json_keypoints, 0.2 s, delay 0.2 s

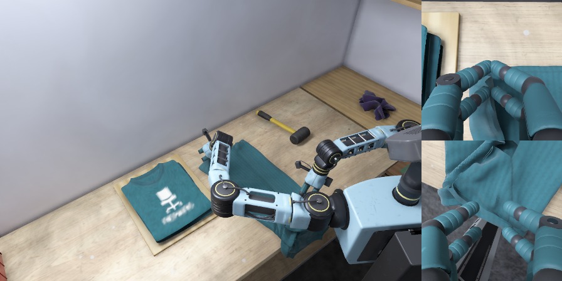R 259 178 1011, -13 22 -97, 75 -61 -24, 27, tips 19 -22 131, 19 22 131, -19 21 131, -19 -21 131. L 557 550 978, 49 29 -82, 51 -86 -1, 0, tips 19 4 131, 19 -5 132, -19 -8 131, -19 6 130. Base. Camera -437 549 2049, 71 -1 -71, -7 -100 -5
{"right": {"points": [274.5, 151.3, 1127.1, 241.1, 192.5, 1016.9, 276.7, 163.6, 1005.5], "thumb": [18.6, -22.0, 131.1], "index": [18.6, 21.5, 131.2], "middle": [-18.6, 21.4, 131.1], "ring": [-18.6, -21.2, 131.1]}, "left": {"points": [498.5, 514.8, 1076.3, 562.1, 541.6, 977.7, 552.0, 558.8, 977.8], "thumb": [18.8, 3.9, 131.2], "index": [18.6, -5.4, 132.1], "middle": [-18.6, -8.4, 130.6], "ring": [-18.6, 6.4, 129.7]}, "base": [0.0, 0.0, 0.000]}

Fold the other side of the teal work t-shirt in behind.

{"right": {"points": [274.7, 151.4, 1127.1, 241.3, 192.5, 1016.9, 276.9, 163.7, 1005.4], "thumb": [18.6, -22.1, 131.0], "index": [18.6, 21.9, 131.1], "middle": [-18.6, 21.5, 131.1], "ring": [-18.6, -21.3, 131.1]}, "left": {"points": [519.2, 487.6, 1057.6, 583.6, 513.4, 959.2, 573.6, 530.7, 959.2], "thumb": [18.7, -19.9, 116.0], "index": [18.6, 30.6, 105.1], "middle": [-18.6, 24.4, 108.3], "ring": [-18.6, -23.9, 108.8]}}
